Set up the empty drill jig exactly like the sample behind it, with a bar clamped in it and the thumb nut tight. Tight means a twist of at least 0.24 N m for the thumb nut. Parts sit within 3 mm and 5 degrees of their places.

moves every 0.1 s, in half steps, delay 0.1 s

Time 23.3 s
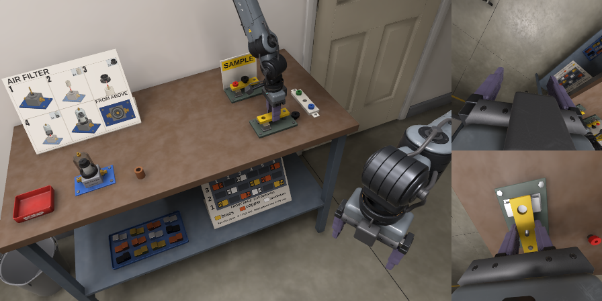C547 R525712487500600499467501594034e494577517 L550654324500600500423500564094e622611377

R500502500500500500510
R500502500500500500509
hold
hold
R500490500
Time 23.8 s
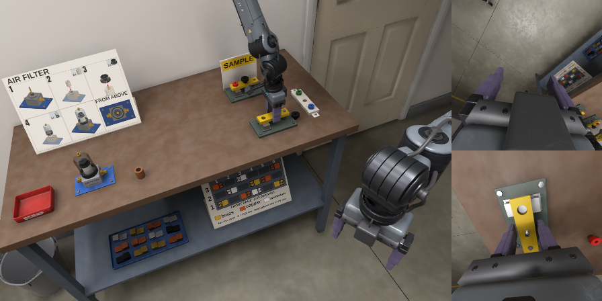C547 R525712487500600500467500594044e494577517 L550654324500600500423500564094e622611377

R500470502
R502452522
R506442554
R511458585
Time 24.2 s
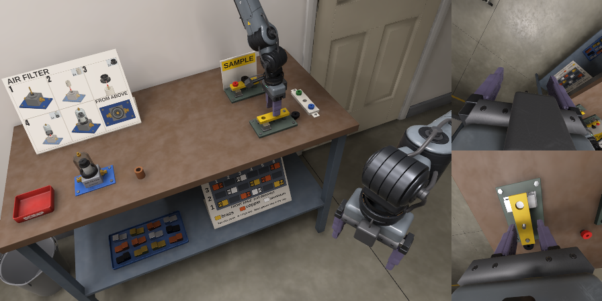C547 R525704491500600500467500594043e492572520 L550654323500600500423500564094e622611377

R513494605
R516518615
R518526617
R515528607
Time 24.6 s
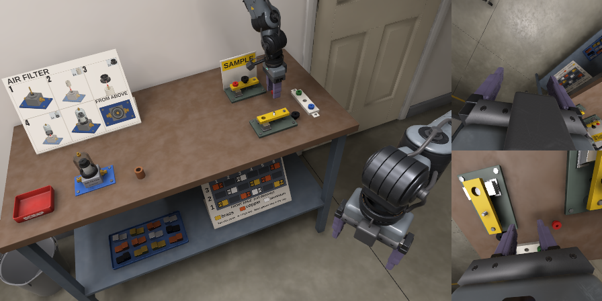C547 R528703514500600500467501594043e493565525 L550654324500600500423500564094e622611377

R512530591
R507530566
R505526538
R503520514
